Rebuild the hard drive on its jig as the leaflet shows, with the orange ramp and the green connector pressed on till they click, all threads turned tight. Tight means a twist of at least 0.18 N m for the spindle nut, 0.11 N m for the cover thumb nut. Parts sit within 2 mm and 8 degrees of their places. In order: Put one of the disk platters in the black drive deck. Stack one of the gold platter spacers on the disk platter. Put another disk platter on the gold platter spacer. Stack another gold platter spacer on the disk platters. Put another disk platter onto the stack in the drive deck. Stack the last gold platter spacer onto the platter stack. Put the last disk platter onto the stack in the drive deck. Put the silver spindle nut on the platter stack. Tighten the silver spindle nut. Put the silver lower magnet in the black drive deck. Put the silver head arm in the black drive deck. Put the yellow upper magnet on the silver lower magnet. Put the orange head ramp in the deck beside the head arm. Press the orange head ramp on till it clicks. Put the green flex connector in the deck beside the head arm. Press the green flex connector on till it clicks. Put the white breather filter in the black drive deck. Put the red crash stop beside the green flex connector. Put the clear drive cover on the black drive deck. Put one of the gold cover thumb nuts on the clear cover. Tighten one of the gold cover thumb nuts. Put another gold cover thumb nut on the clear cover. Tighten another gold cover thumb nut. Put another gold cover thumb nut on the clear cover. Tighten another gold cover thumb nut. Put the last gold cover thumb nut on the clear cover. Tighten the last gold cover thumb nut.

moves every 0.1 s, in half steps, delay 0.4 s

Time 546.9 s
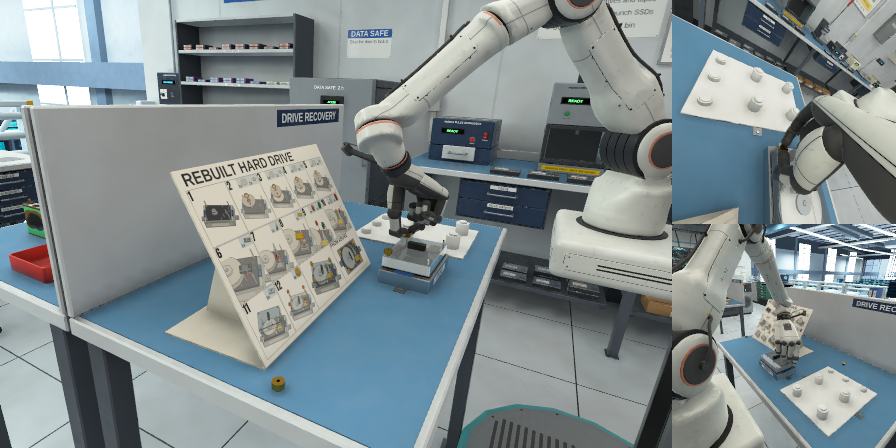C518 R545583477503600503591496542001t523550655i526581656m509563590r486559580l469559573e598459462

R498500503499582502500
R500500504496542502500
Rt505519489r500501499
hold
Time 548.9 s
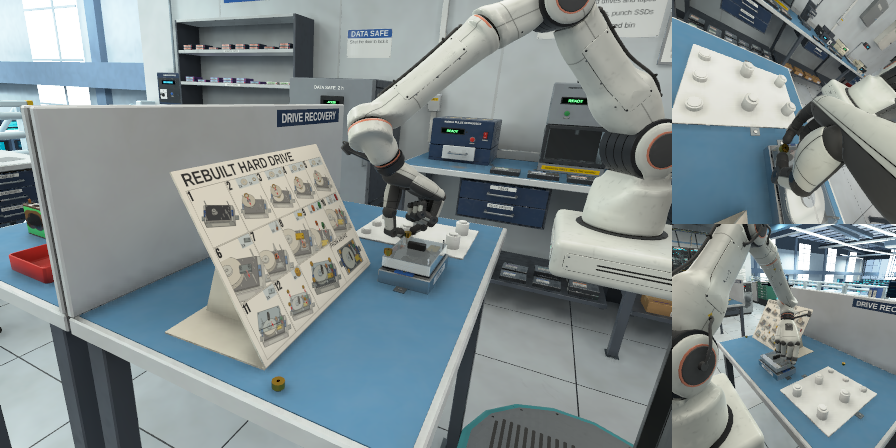C518 R544583477503600501577497564009t524545654i525587656m509564592r486560581l469558574e601456460

R503496502503400502500m500500503l501500502
R502498504502400501500i500499500l501500502
R502496504502402501500r500500502l500500502
R503498502501406503500r500501502l500500503
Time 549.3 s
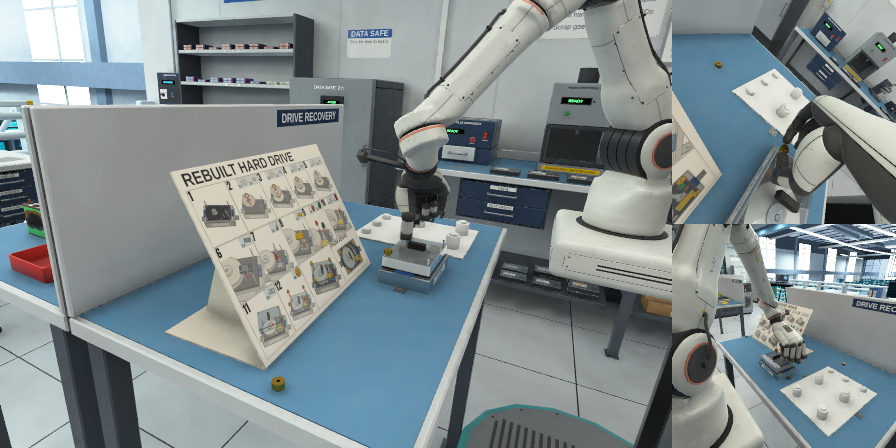C518 R545583478501600502522497597008t524545654i525588657m509562603r486558587l469556579e612448457

R506498499499440502500
Rt500501500l501500502
hold
Rm500500501
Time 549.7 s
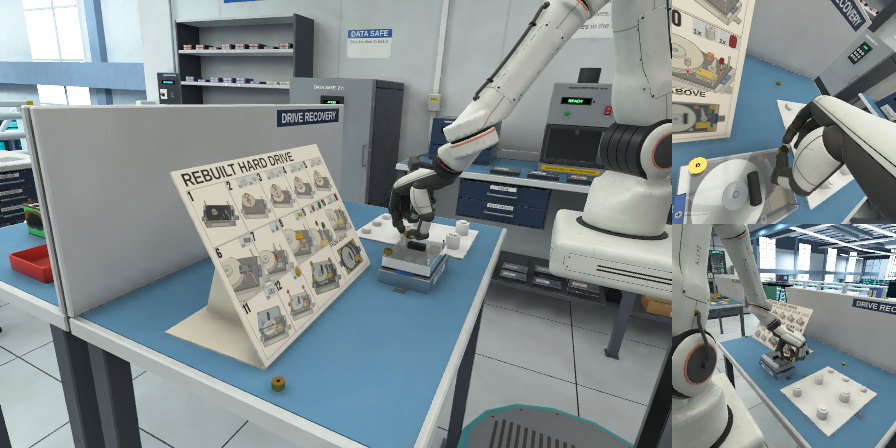C518 R544583478499600503444497582008t524545654i525588657m509561605r486556593l469556583e632439461

hold
hold
Rt500504500i501494500
hold
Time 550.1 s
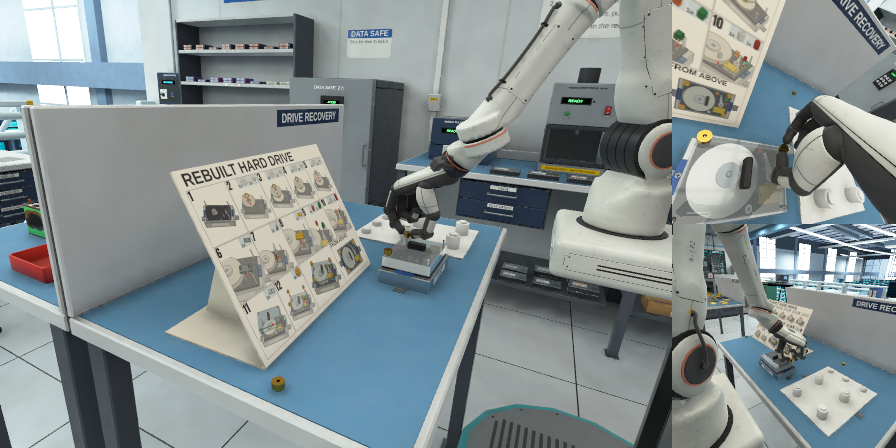C518 R544583478498600502436497577007t524546654i525588657m509561605r486557594l470556585e634438462

Rt500504500i501494499
Rt501502499i501496498
Rt502509495i502490494m500500497r500501497l500500497
Rt502516491i503483490m500499495r500500496l501500496
R502498501500524500500t502518491i503482490r500500496
R502498501500566500500t502518492i503482490m500500495r500500496l501501496
R502498501500596500500i504482490m500500495r500500496
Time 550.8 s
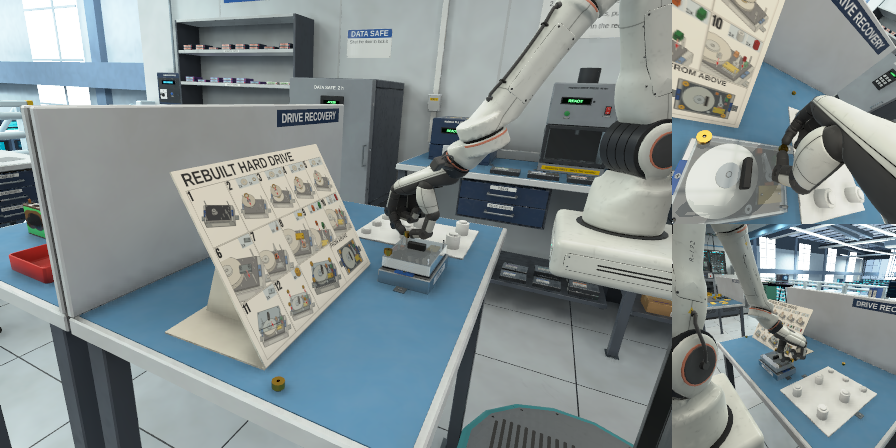C518 R544583478498600502436497577003t524548655i526584657m509561605r486557594l470556585e634438462

R503500499500606500500r500500496l501501497
R501500498501606498500t502519491m500500496r500501496l500501497
R498500499499606497500m500500496r500501496l500501497
R498500499498608499500
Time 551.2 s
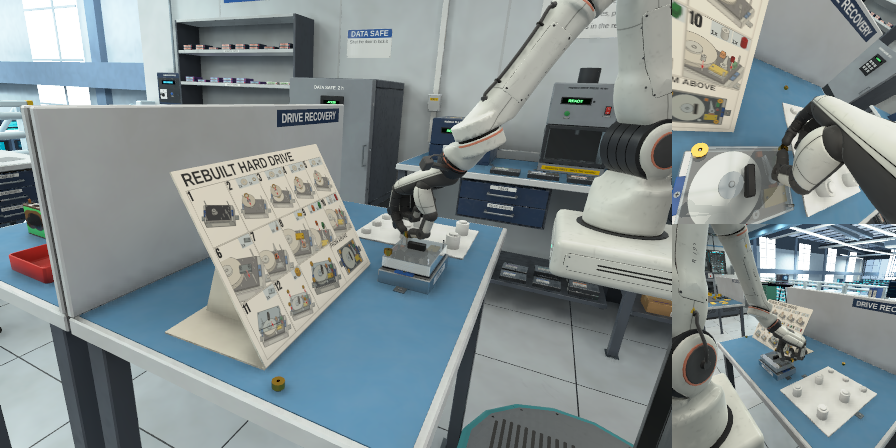C518 R544583478499600503455497589000t525550654i526582656m509561600r486557589l470556580e629439460

R500500500498606499500m500501497r499501497l500501497
R500500500498606499500
R500500500497606501500t507518491m500502498r499502498l500501498
R499500502497608501500
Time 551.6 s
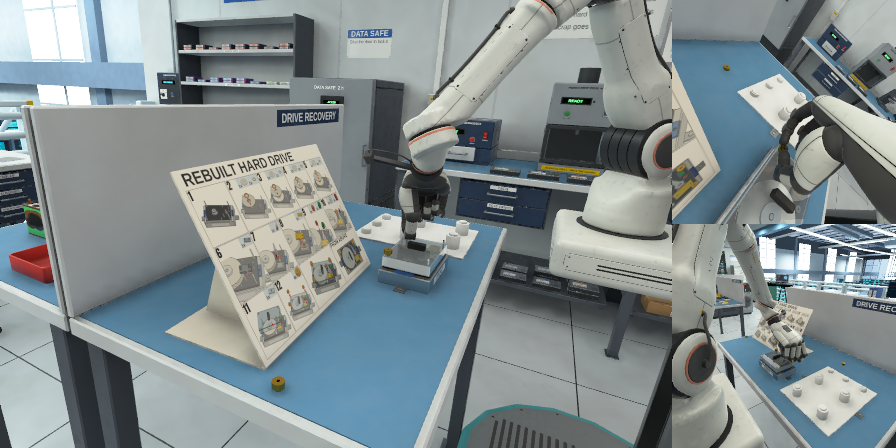C518 R545583477501600504542496591000t521550654i531581657m509561593r486558583l470558575e608451457

R499500502497608501500t508518491m500502498r500502498
R499502502497606501500
R501500503497606501500
R501500503497582501500
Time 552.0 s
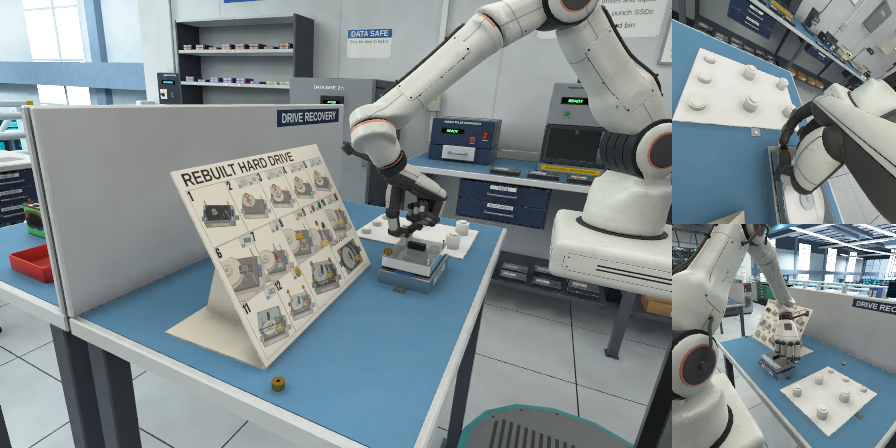C518 R544583477503600503590496543000t521551654i531581657m509562591r486559581l469559573e598458462

R501500503499538502500
R502500501498510503500t509518491i499482490
hold
Ri496482489
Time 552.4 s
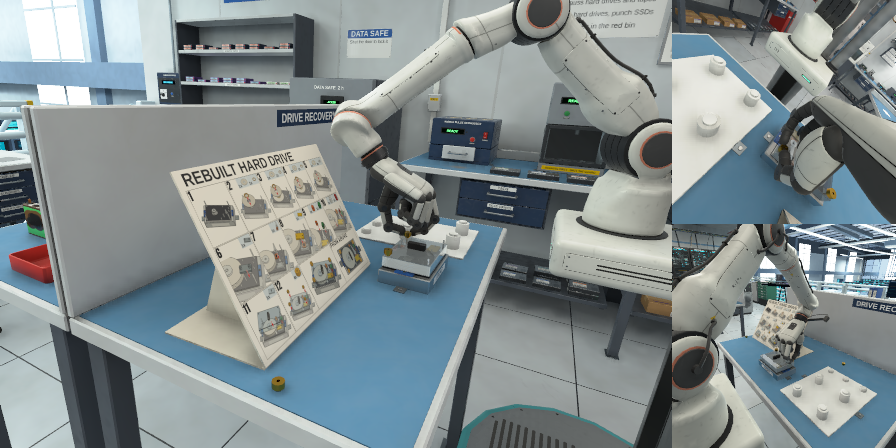C518 R544583477504600500593496464001t522551654i531581657m509564589r486560580l469559572e594463473

Rt508519490i491483488
R504500505
Rt505519490i499481488
Ri503482490
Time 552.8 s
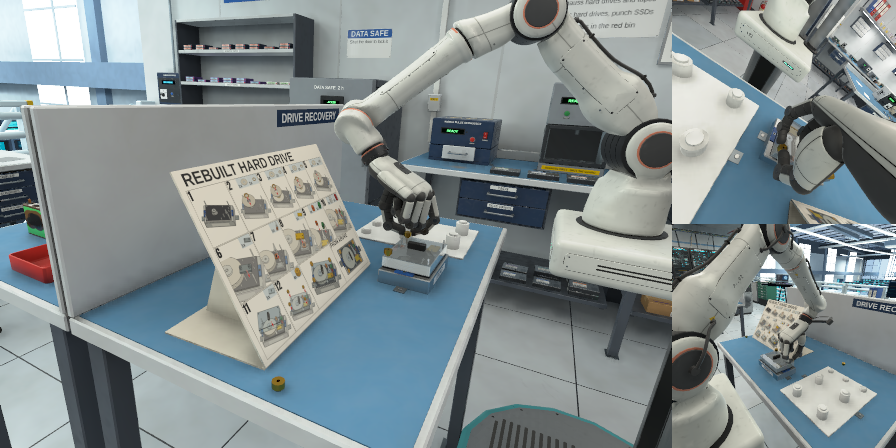C518 R543583476503600498585496448000t524551654i539578656m509564589r486560579l469559572e595462476

hold
R504502505500498500500t501510496i496490495
R504502505500494500500t501500500i496500500
R503500502500484500500t501499500i497501500
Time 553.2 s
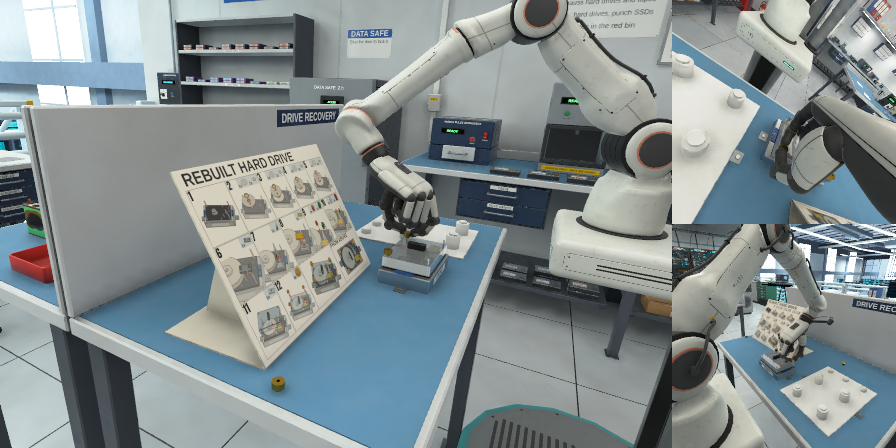C518 R544583476503600498586496448001t529550654i531581657m509564589r486560579l469559572e595462476

R503500502500472500500t501498500i499502500
R503502502500452500500t500497500
R504500500500424500500t500497500i500502500
R504498500502406501500t500496500i500503499
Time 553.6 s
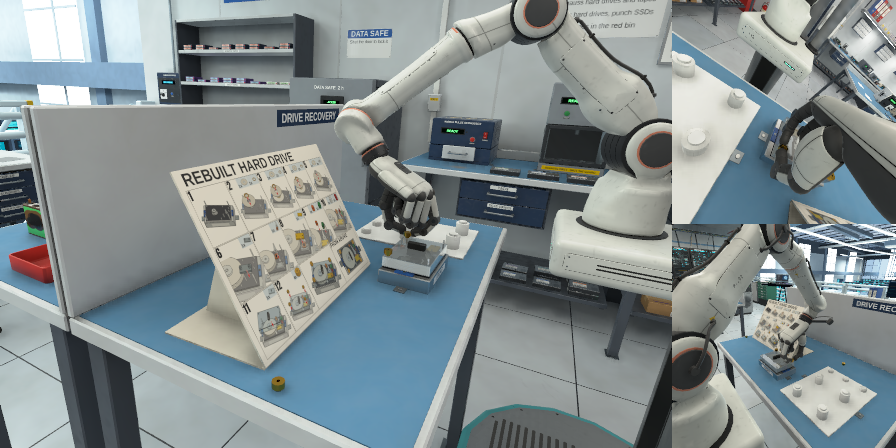C518 R544583477503600498587496450001t528550654i529582657m509564589r486560579l469559572e595462476

R506498499503400499500t500499500
R504498500503398499500t499500500m500499504r500499502l500499502
R503498502503400499500t498500500i498501500m500498509r500496505l500499505
R503496502504400500500t497500500i497500500m500497511r500498508l500498504
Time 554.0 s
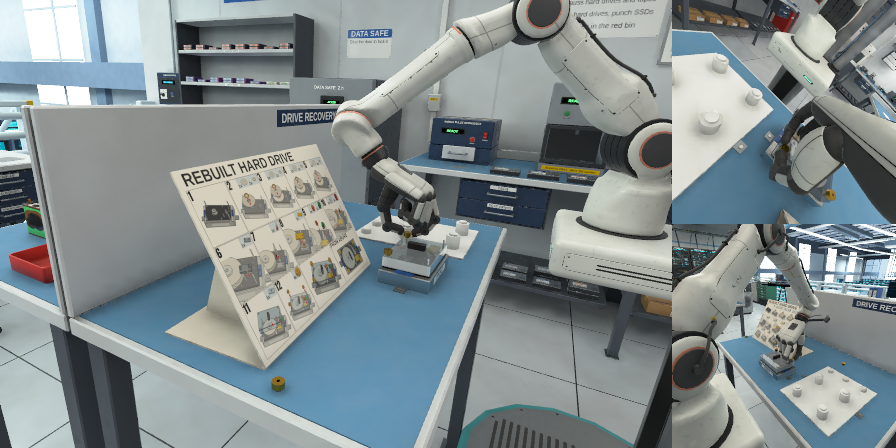C518 R544583477503600499600497493006t529547654i529585658m509564589r486560579l469559572e595462468

R504496500503398502500t497500501m499499510r500499505l501498507
R504496500502402501500m499500507r500500503l501499505
R505496503502400501500r500500503l500501504
R502496504502402501500m500501502l500500502
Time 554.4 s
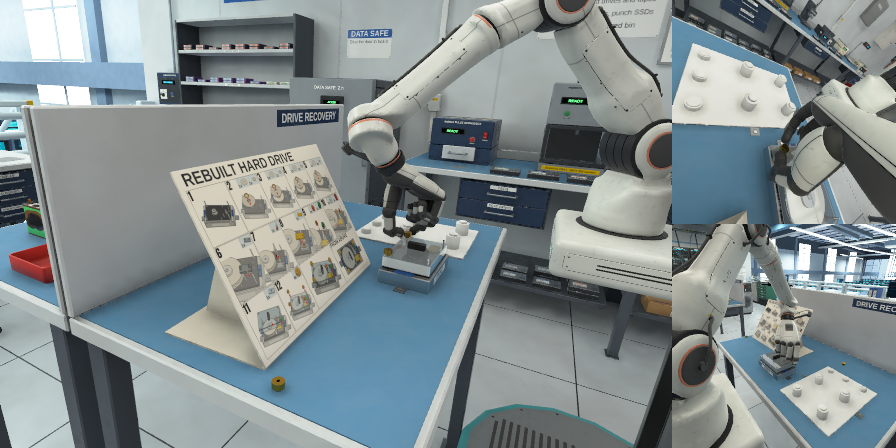C518 R544583477503600501583497555008t528546654i528588657m509563593r486559582l469558574e600457461

R503496502502400501500r500500503l500500502
R503498502502400501500m500500501r500500503
R502498504501402503500r500500503l501499501
R504498500501424503500r500500503l501499501
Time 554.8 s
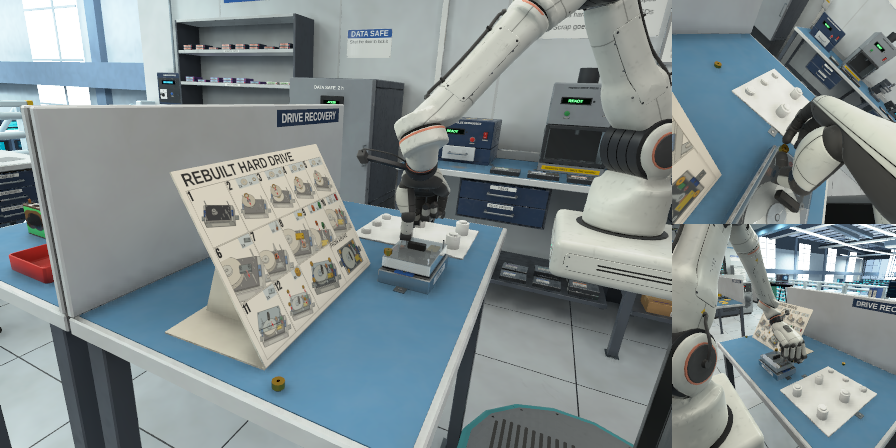C518 R545583478501600503522497597007t525546655i525588657m509561604r486557588l469557581e614447457

R506498499501462503500
Rl501499501
hold
hold
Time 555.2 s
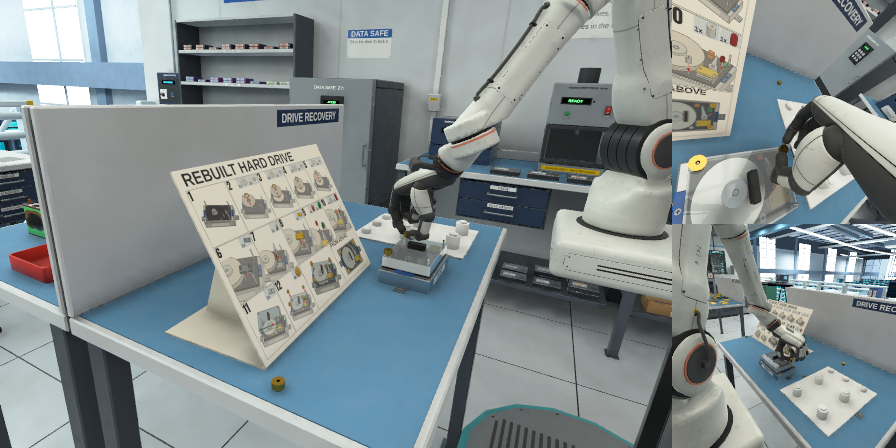C518 R544583478500600503443497582007t525546655i525588657m509562605r486557592l469556583e633438462

hold
Rt499505500i500495500
hold
Ri500495500
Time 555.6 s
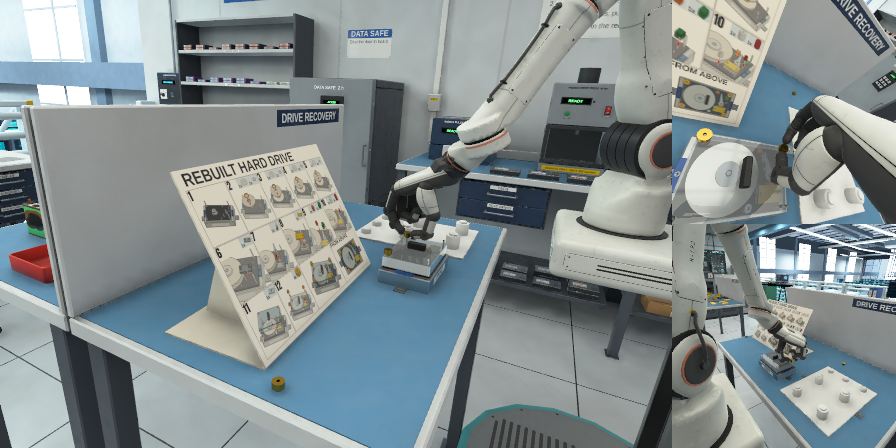C518 R545583478498600503436497577007t525546655i525588657m509562605r486557594l470555585e634438462

Rt501503498i501496498
Rt502513493i503487492m500500497r500500496l500501497
Rt503522488i504478487m500500495l501500496
R502498501500526500500t503524487i504476486r500500496l501501496
R500496500497570501500t504524487m500500495r500500496l501501496
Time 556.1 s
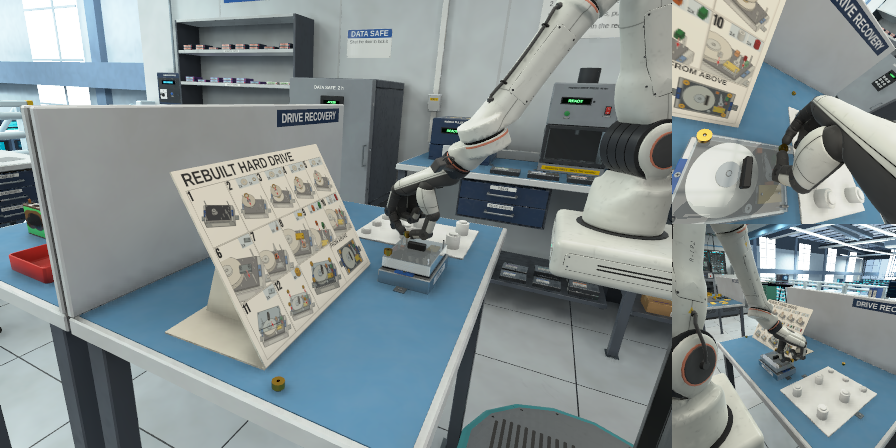C518 R545583478498600503436496577003t524549656i525585657m509561605r486557594l470555585e634438462

R498496499497602501500t505525487i500477487m500500496r500500496
R501496498498612499500i502477486m500500496r500500496l500501497
R501498498499614497500t506525486m500500496r499501496l500501497
R501498498498616496500m500500496r499501496l500501497
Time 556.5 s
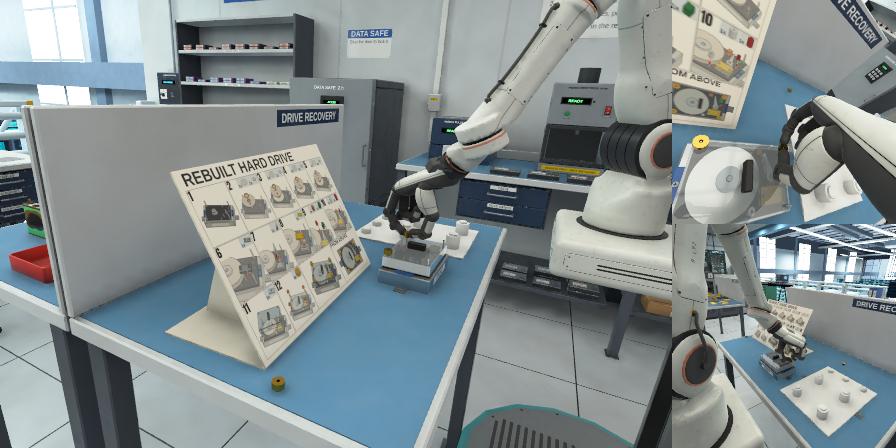C518 R545583478498600503448496585000t523551654i529581656m509561600r486557590l471556580e632438462

R501498498497616498500m501500496r500501496l500501497
R500498500498616499500m501501496r500501497l500501497
R500498500498616499500
R500498500497616501500t507525486m500502498r499502498l500501498
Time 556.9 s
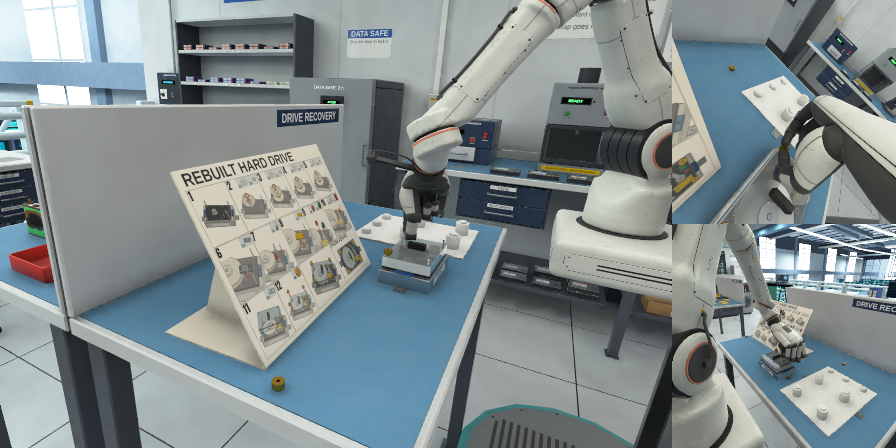C518 R545583477501600504529496596000t523551655i526582657m509562595r486558584l470558576e615446456

R500498500497594501500
R500498500497548501500
R500498500496514502500r500502499
hold
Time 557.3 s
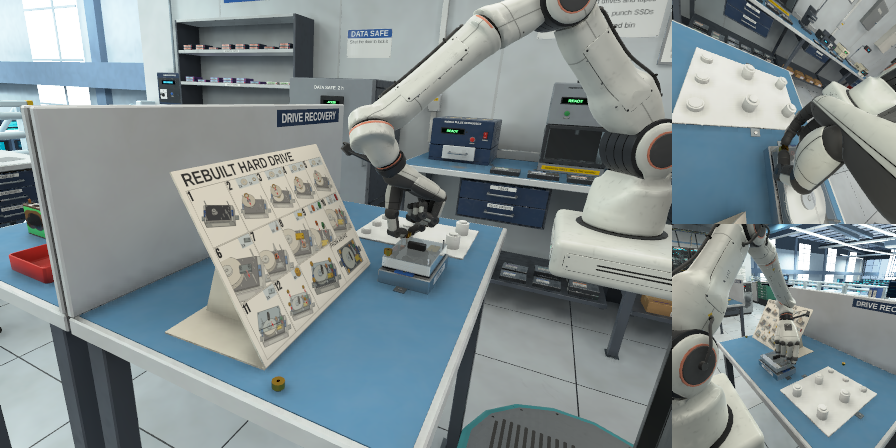C518 R544583477504600502595496530000t522551654i526582657m510563590r486559581l469559573e596460463

hold
hold
R500498500499534502500
R500498500499564502500
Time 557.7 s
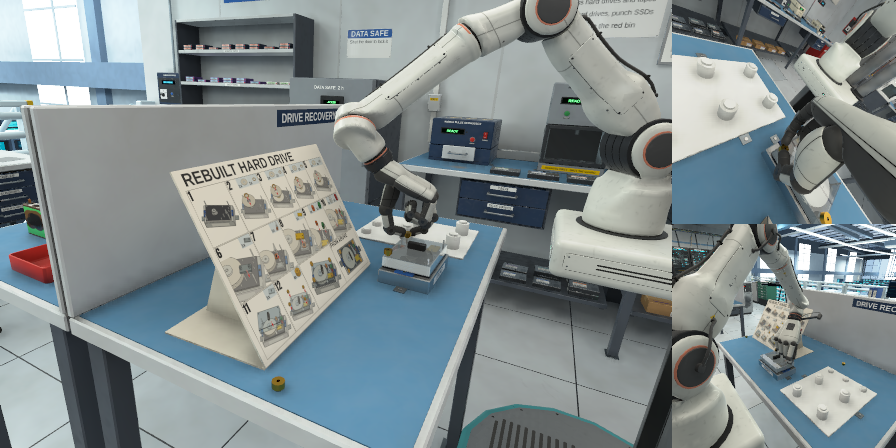C518 R544583477504600501600496508001t522551654i527582657m510564589r486561579l469560572e595462467

R499498502499548502500
R500498500499518502500
R500498500
hold
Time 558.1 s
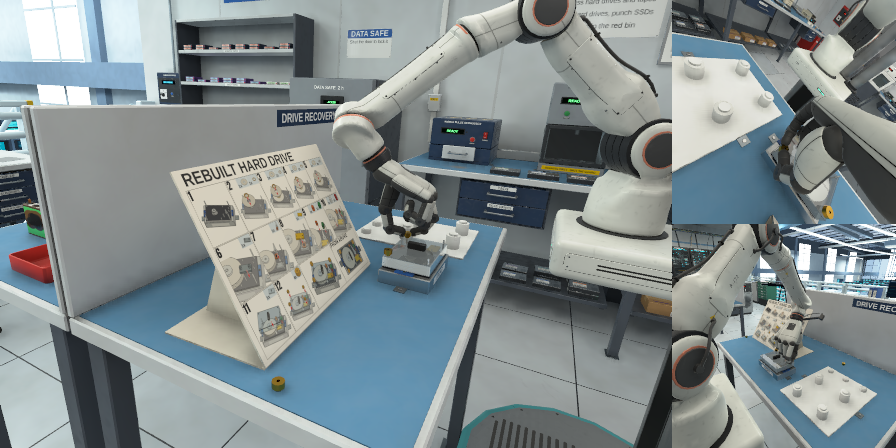C518 R544583477504600500600496492001t522551654i527582657m510564589r486561579l469560572e594462468

hold
R500498500501536503500
R499498502501564503500t509525486
R499498502499550502500
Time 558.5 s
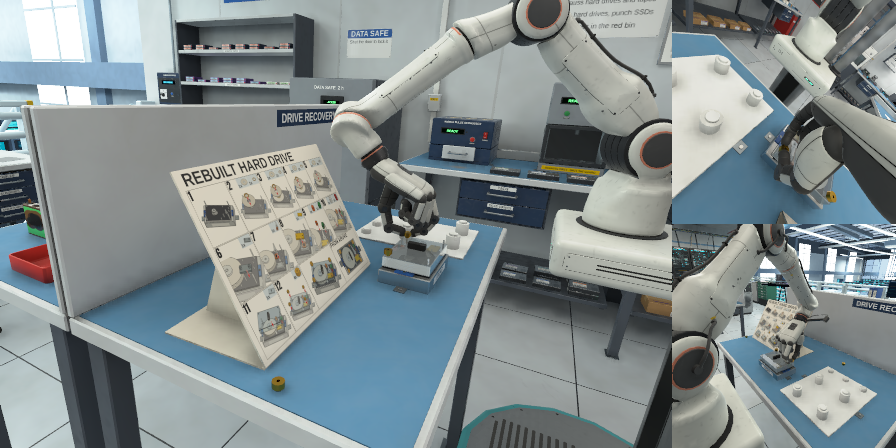C518 R544583477504600499597495478001t522551654i527582657m510564589r486561579l469560572e594463472

hold
hold
hold
hold
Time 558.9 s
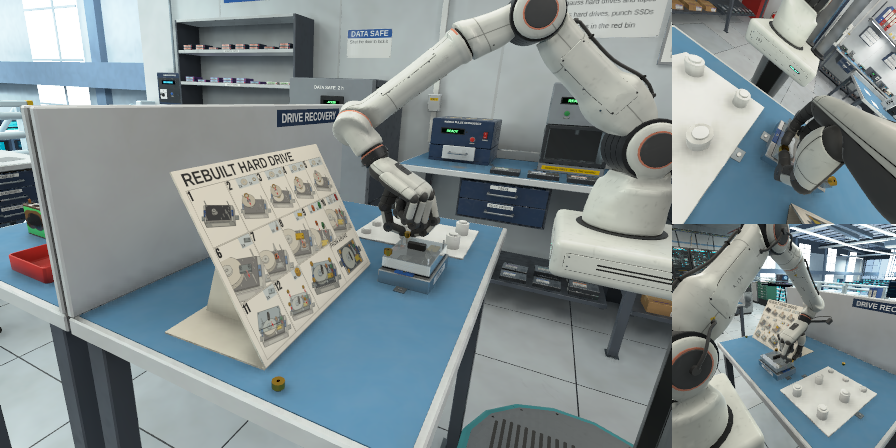C518 R544583477504600499587496451001t522551654i527582657m510564589r486561579l469560572e595463475

R500498500499496502500t505513494i501488494
R500498500499490502500t500499500i500499500
R500498500501480503500i500501500
R501498498501466503500t500498500i501501500
R503498499502440501500t500498500i500501499
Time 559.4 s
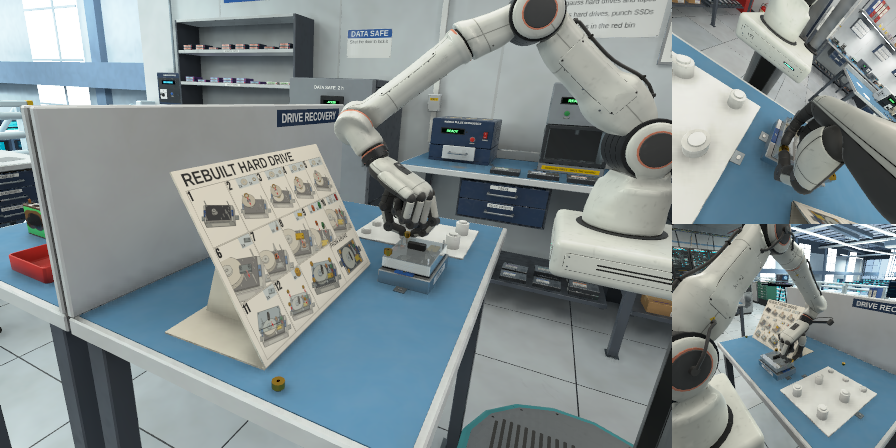C518 R544583477504600498586495449001t522551654i527582657m510564589r486561579l469560572e595463476

R504498500502418501500t500497500i500502500
R504498500502408501500t500496500i500503499
R504498500503404499500t500498500
R504498500503404499500m500499502r500499502l500499502
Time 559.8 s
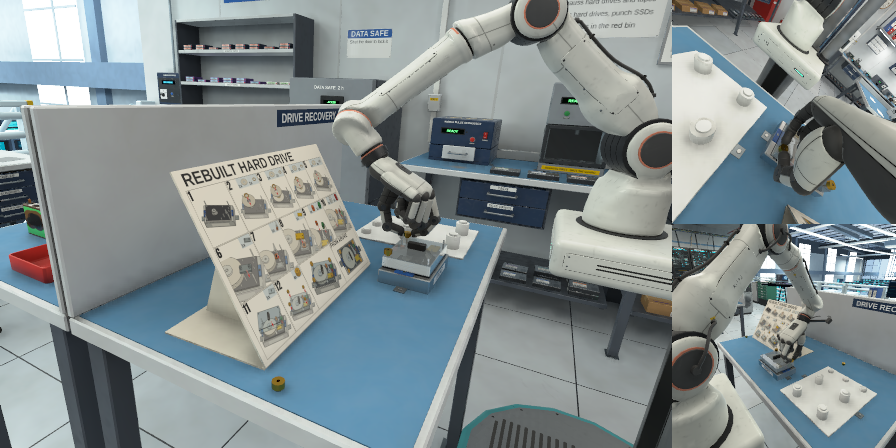C518 R544583477503600498594496467004t522549655i527585657m510564589r486561579l469560572e595463474

R506498501503404499500t502501500i499500500m500499508
R505498503503406499500m500497510r500497508l501497507
R505498503503406499500t502500500i499500500m499498510r500498505l501498504
R503496502502406501500i499500500m499500508r500496506l501498508
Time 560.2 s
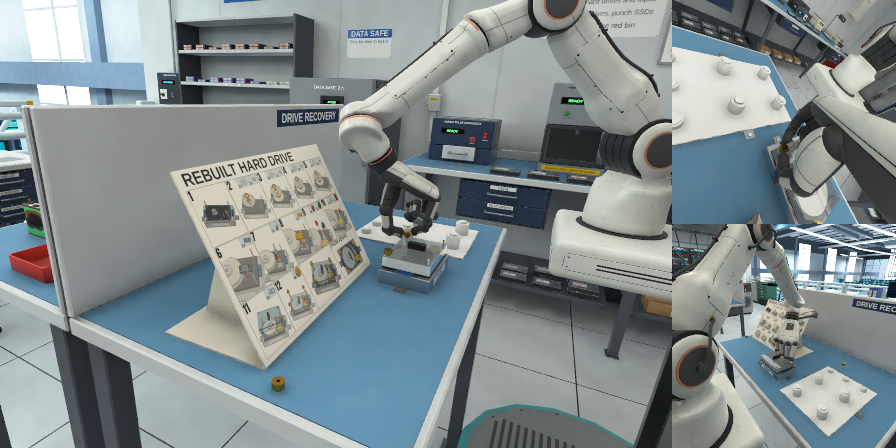C518 R544583477503600500594497534009t522545655i527588656m510564589r486561579l469560572e596460465

R503496502502410501500r500497505
R504496500502444501500l501499506
Rm500500502r500500503
Rr500501502
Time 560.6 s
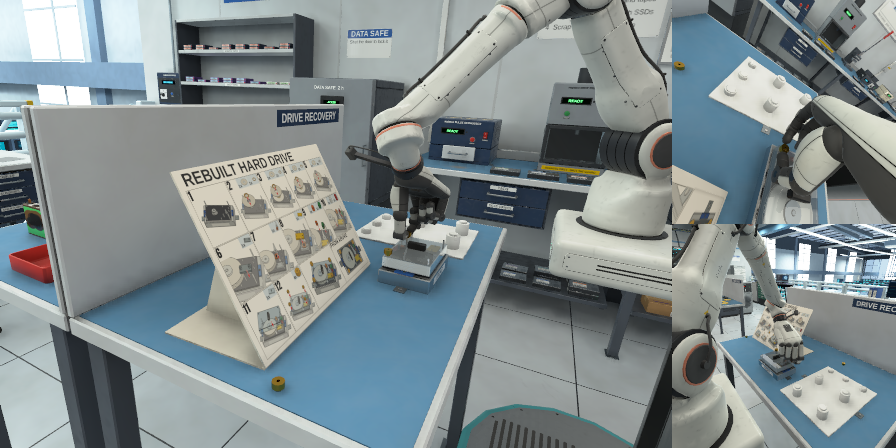C518 R544583477502600502543498590007t524546655i525588656m509561602r486557587l469556579e609450457

Rr500501502
Rr500501502
hold
hold
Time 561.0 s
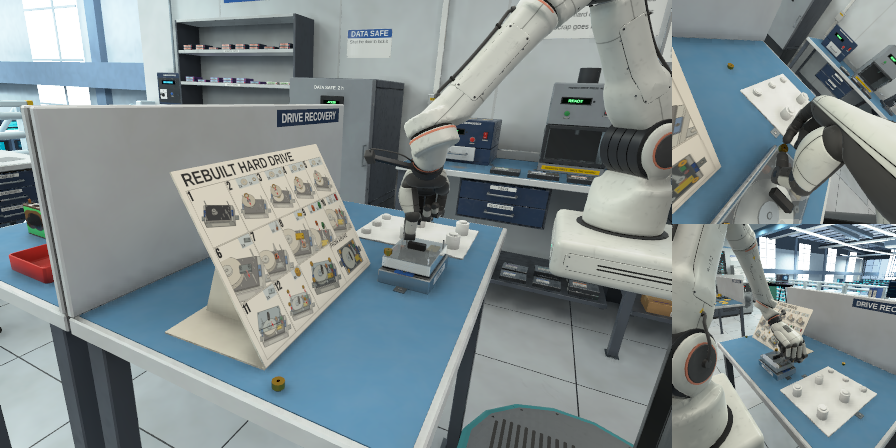C518 R545583477501600503520497598007t524546655i525588657m509561605r486556592l470555584e615446457

Rt500505500i500495500
hold
Ri500495500
Rt500499499i500499499m500501500
Rt501508496i502490495m500501498r500501498l500501498
Rt503518491i504482490m500500496r500500496l501500496
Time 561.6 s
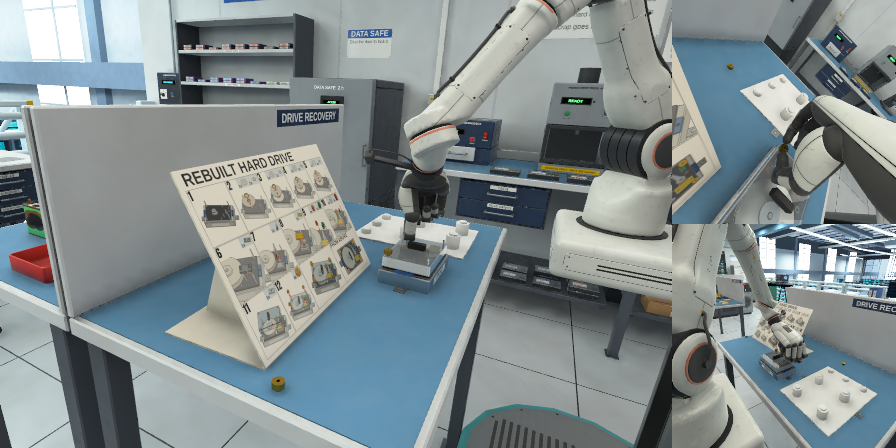C518 R545583477501600503520497598006t524547655i525587657m509561605r486557594l470555585e615447457

Rt504524487i505476485m500500495r500500496l501501496
Ri504478487m500500495r500500496l501501496
R502500501500524500500t503525487i504476486m500500495r500500496l501501496
R502500501503570499500m500500496r500500496
R502500501501602498500i504477487m500500496r499501496l500501497
R500502500498612499500i505477486m500500496r499501496l500501497
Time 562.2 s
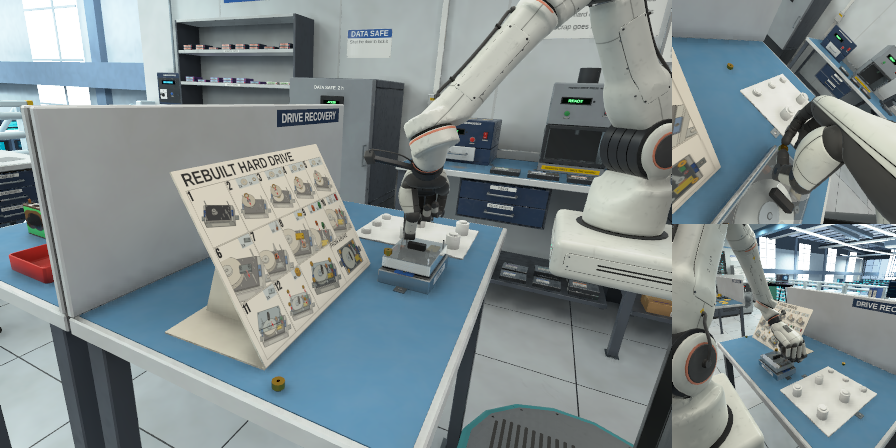C518 R545583477501600503520497598001t525550654i527583656m509562601r486557590l470556581e615447457

R501502498498616499500t509525486m500500496r500501496l500501497
R501502498498616499500m500501496r500501497l500501497
R499502502497590501500
R500502504497544501500i505478487m500502498r499502498l500501498
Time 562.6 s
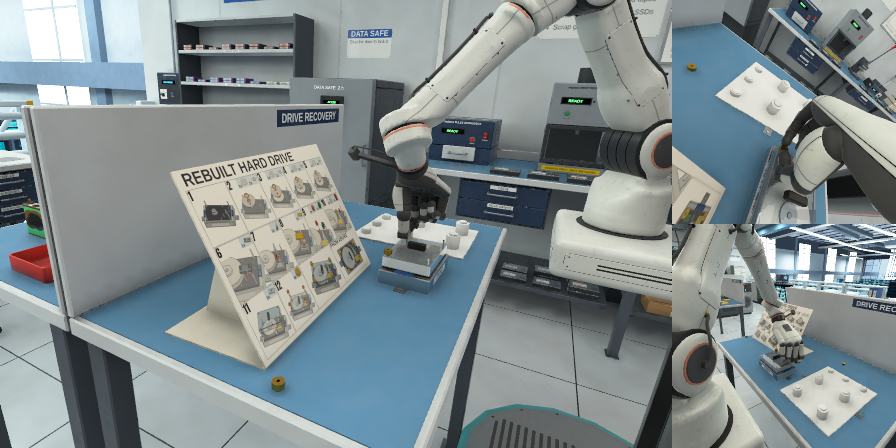C518 R544583477502600503560496580000t520551654i526582656m509562595r486557585l470557577e606452457

R500502504
Rt514525486m500501499r499502499
hold
R500502504500502500500
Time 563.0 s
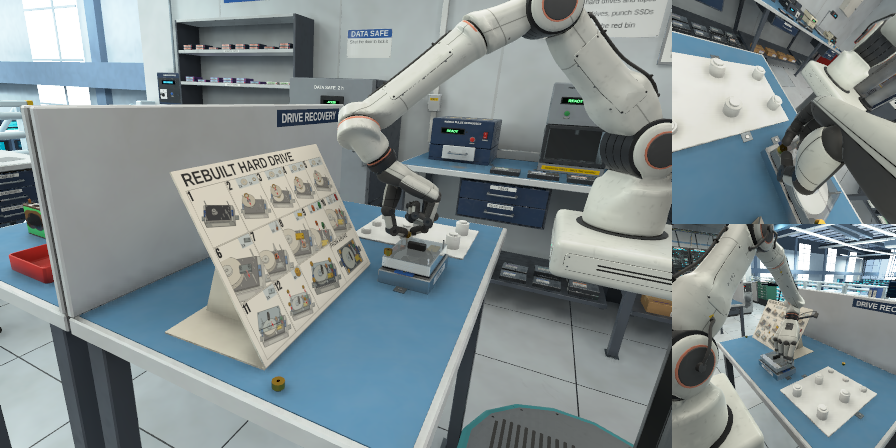C518 R545583476504600501599496510000t516551654i526581656m509563590r486558581l469559573e595461466

hold
hold
R500502504500496500500t508513494i502489495
R500502504500490500500t500499500i500499500
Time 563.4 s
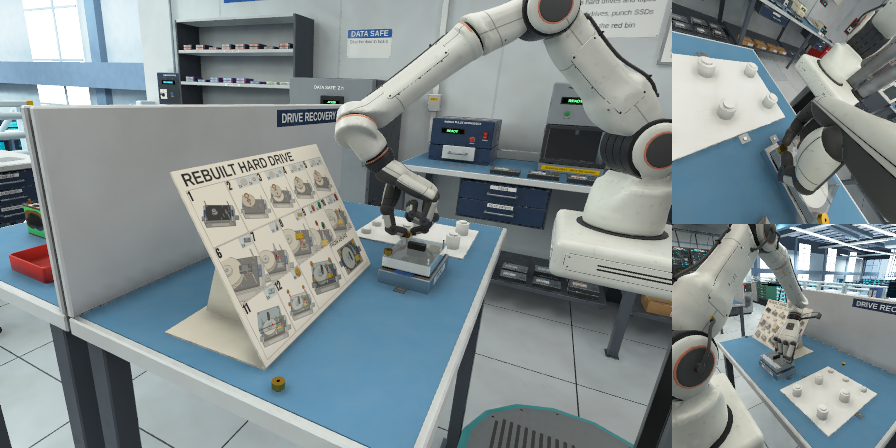C518 R545583476504600500599496509000t516551654i526581656m509564589r485560580l469559572e595461467

R500502504500480500500i500501500
R501502506500466500500t500498500i500502500
R503500502500438500500t501497500i500502500
R503500502502414501500t501497500i500502500
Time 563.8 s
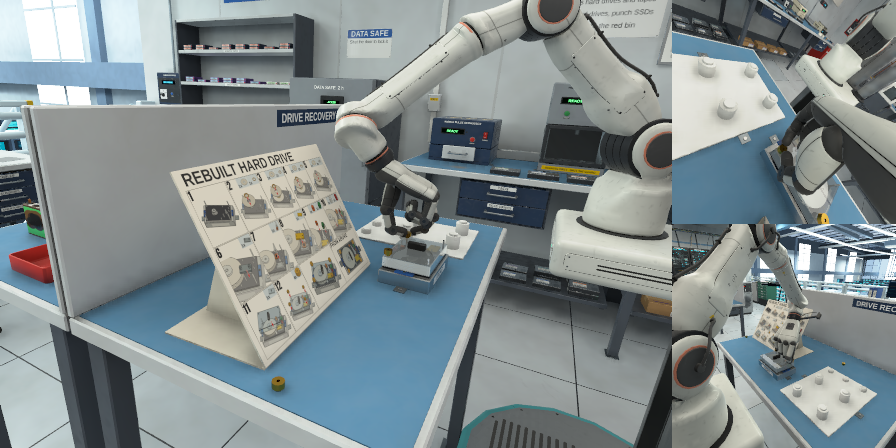C518 R545583476504600501599496511000t516551654i526581656m509564589r485560580l469559572e595462466

R506498501502404501500t500496500i499503500
R506496501502400501500t500498500
R504496500502400501500t502499500m500499504r500499502l500499502
R504496500502408501500t505500501m500498509r501496505l501496504
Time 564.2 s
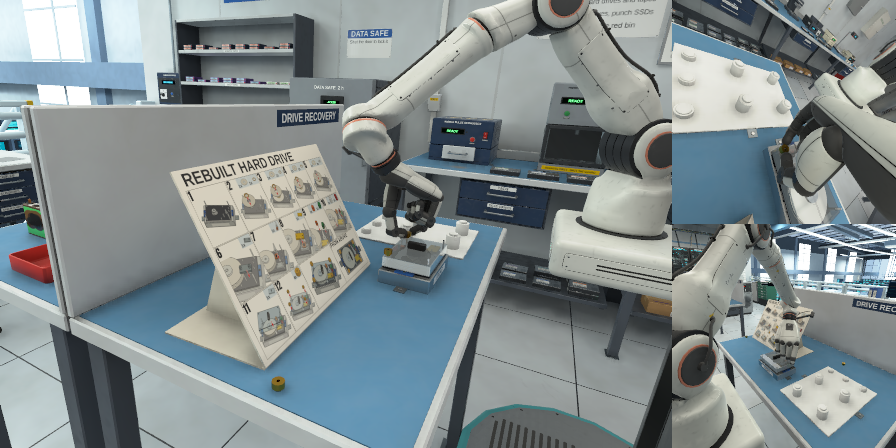C518 R544583477504600501589496545005t516548654i526585656m509564589r485560580l469559572e597459463

R504498500500442500500t506500501m500497511r501498508l500499506
R504498500502480501500t505500500m500499510r501499506l500499504
Rt503500500m500500503r500500504l499501505
Rm500500503r499500503l500500504
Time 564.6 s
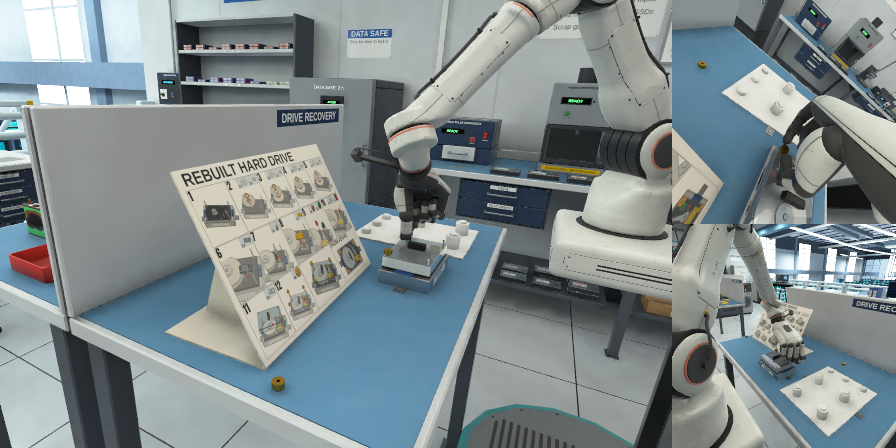C518 R545583477502600503535497594008t518546654i525587656m509563591r486559581l469559573e609450457

R502498501t501500500m500500503r499500503l501500502
Rr500500503l501500502
Rm500501502r500500503
Rr500500503l501500502
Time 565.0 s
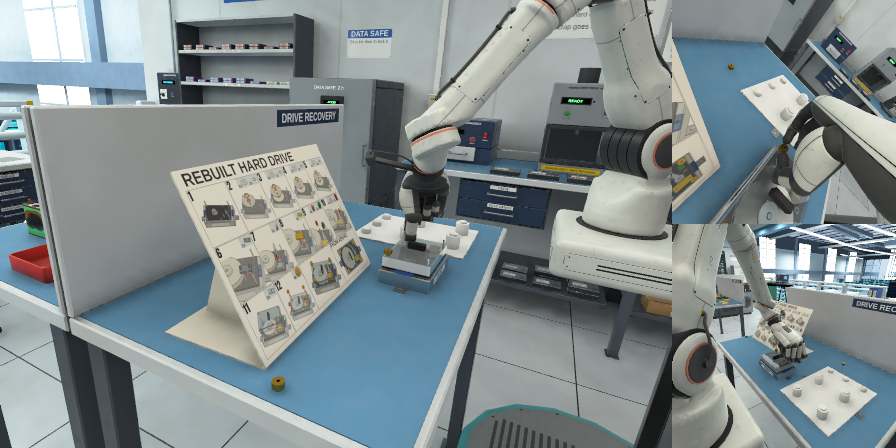C518 R545583477501600504519496598007t523546655i525588656m509561601r487557588l468557580e615447456

Rt500503500i500497500l501498502
Rt500505500i500495500
hold
Rt500499500i500495500
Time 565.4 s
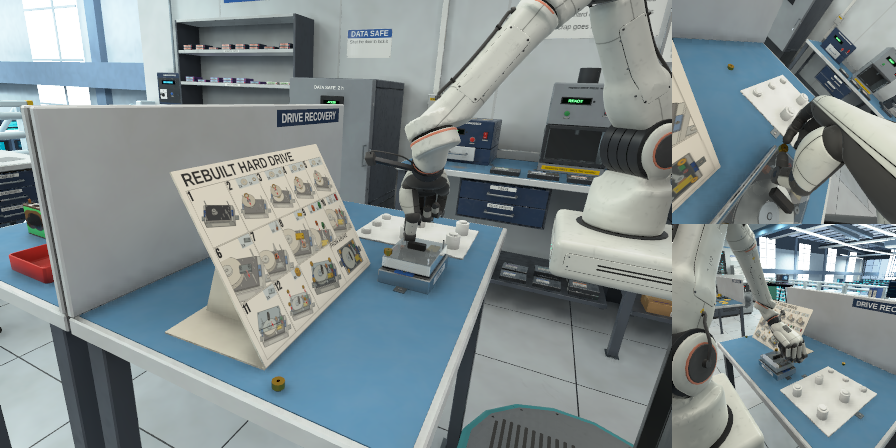C518 R545583477501600504519496598007t524546655i525588656m509561605r486557593l469557583e615447456

Rt501503498i501496498r500500499
Rt502514493i503487492m500500496r500501496l500501497
Rt503523488i504479487r500500496l501501496
Rt503524487i504478486m500500495r500500496
R501498503500508500500t503525487i502477486m500500495r500500496l501501496
R499498502500548500500r500500496
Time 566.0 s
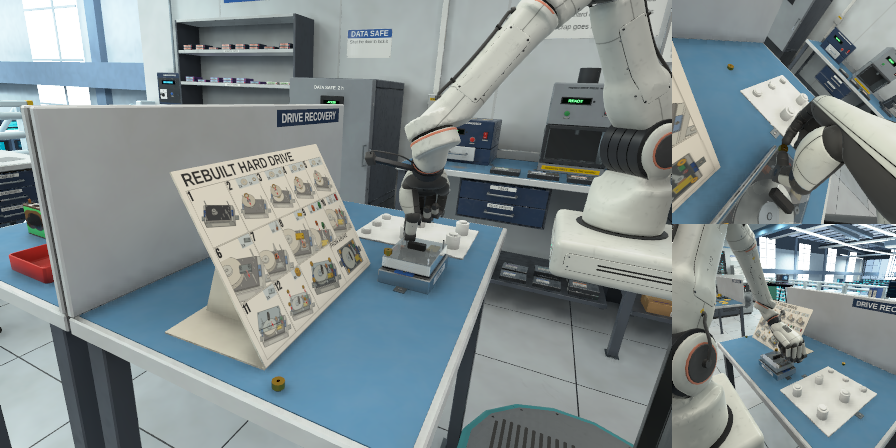C518 R545583478501600504519496598003t524548654i526583657m509561605r486557593l470555584e615447456

R502496501497590501500t505525487i501477486m500500496r500501496l501501497
R502498501497610501500m500500496r500501496l500501497
R503498499498614499500
R502500497498614499500t511525486m500500496r499501496l500501497
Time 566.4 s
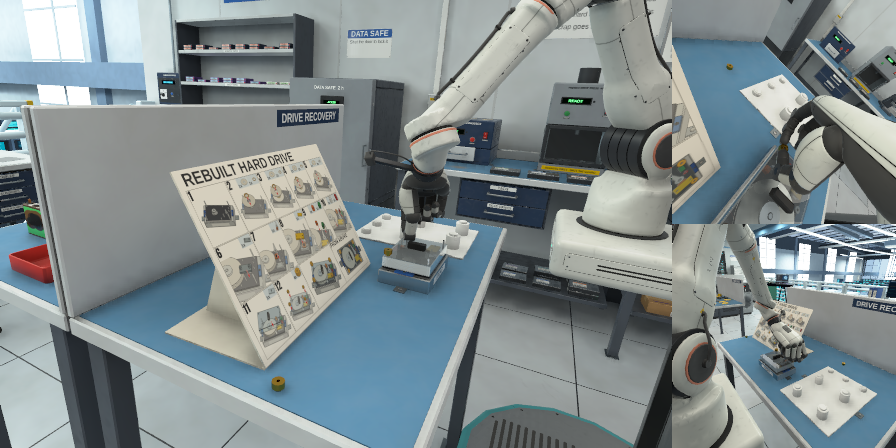C518 R544583477501600504526496597000t523550654i528582656m509562598r486557588l470557579e611449456

R502500497498606499500
R503500495497566501500t514525486m500501497r499501497l500501497
R503500495497526501500
Rt515525486m500502498r500502499
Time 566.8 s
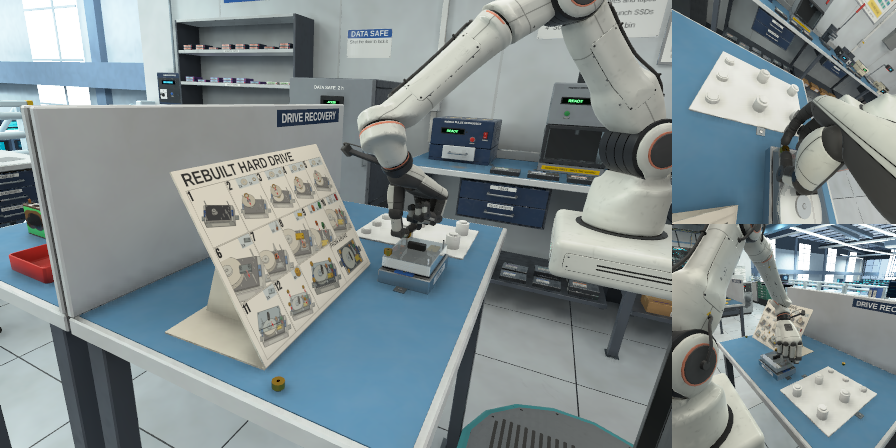C518 R544583478503600503582496556000t517551654i528582656m509562594r486558584l470558576e600457460

hold
hold
R504500490499496502500t508513494i501488493
R505500492500492500500t499500500i500499500m500499501r500499500
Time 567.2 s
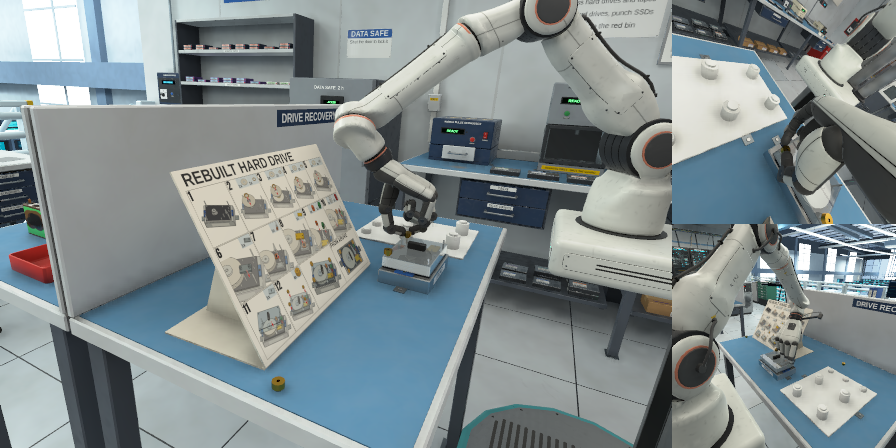C518 R544583478504600501600496509000t517551654i528582657m509563590r486559580l469559573e595462467

R505500492500480500500t499499500i500501500
R504500493500464500500t499498500i500502500
R505500496502436501500t499498500i500503500
R506500499501412503500t500497500i500503500
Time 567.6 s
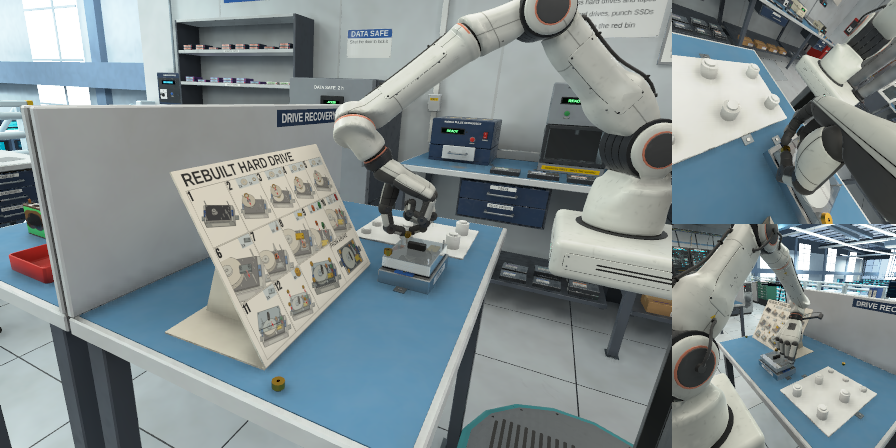C518 R544583478504600500599496511001t518551654i528582657m509564589r486560580l469559572e595462467

R506498501502402501500i500503500
R505496503502400501500t501498500i499502500m500500502r500499502l500499502
R503496502502398501500t504499501i498501500m500499508
R503496502502404501500t505499501i498500500m500498510r500499508l501497507
